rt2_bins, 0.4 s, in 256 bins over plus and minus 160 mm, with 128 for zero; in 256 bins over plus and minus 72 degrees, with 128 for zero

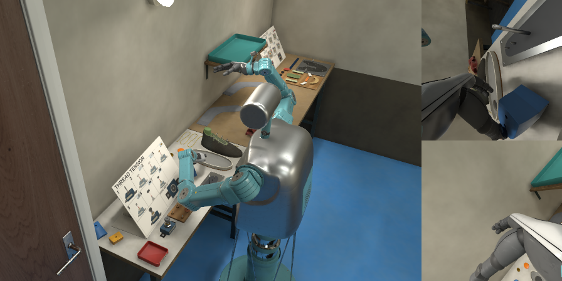R 419 -329 555, 64 75 -15, 72 -66 -22, 96, tips 15 -12 123, 21 106 124, 4 106 125. L 490 -169 66, 55 -38 -74, 60 80 4, 79, tips 9 1 124, 21 -94 126, 4 -94 126. Base. Camera -251 1302 1405, 32 -74 -59, -91 -41 2

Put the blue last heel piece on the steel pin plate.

0 128 128 128 128 128 128 0 128 128 128 128 128 128 128 128 128 111 158 146 127 132 122 65 131 128 127 128 128 128 128 128 128 128 128 128
